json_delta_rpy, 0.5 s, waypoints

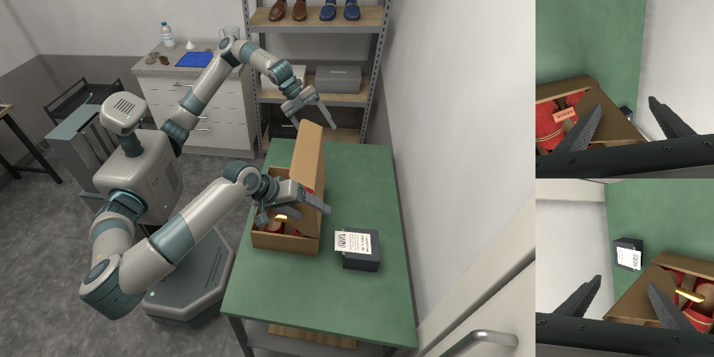R 706 -184 268, 61 28 -74, -79 17 -59, 92. L 708 185 265, 60 -29 -74, 80 16 58, 92. Base. Camera 726 -698 929, -18 68 -71, 98 19 -7

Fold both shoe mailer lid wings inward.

{"right": {"position": {"x": 3.9, "y": 14.1, "z": -4.9}, "rotation": {"roll": 10.0, "pitch": 5.4, "yaw": 4.4}}, "left": {"position": {"x": 3.5, "y": -14.4, "z": -5.0}, "rotation": {"roll": -9.6, "pitch": 5.8, "yaw": -4.4}}, "base": {"forward": 0.0, "left": -0.1, "turn_left": 0.0}}
